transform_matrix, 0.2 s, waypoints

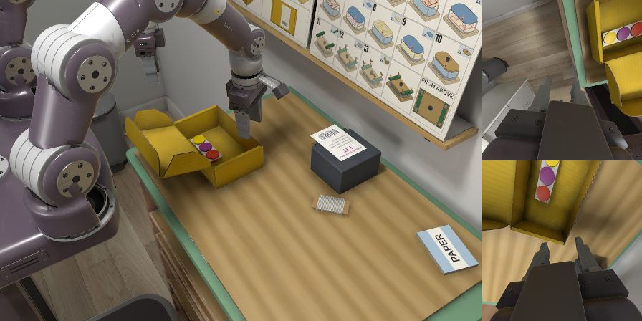R 488 -44 137, 3 5 -100, 84 55 5, 53. L 373 252 172, 1 0 -100, -44 -90 0, 41. Base. Camera 56 -812 814, 34 66 -67, 86 -51 -6
right matrix: -0.548 0.836 0.026 0.488 0.836 0.546 0.049 -0.044 0.027 0.049 -0.998 0.137; gripper: 0.053
left matrix: 0.899 -0.438 0.005 0.373 -0.438 -0.899 0.002 0.252 0.003 -0.004 -1.000 0.172; gripper: 0.041
base: 0.000 0.000 0.000

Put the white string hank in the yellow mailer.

right matrix: -0.576 0.816 0.051 0.505 0.817 0.577 -0.004 -0.098 -0.033 0.039 -0.999 0.130
left matrix: 0.898 -0.439 0.005 0.373 -0.439 -0.898 0.002 0.252 0.004 -0.004 -1.000 0.172
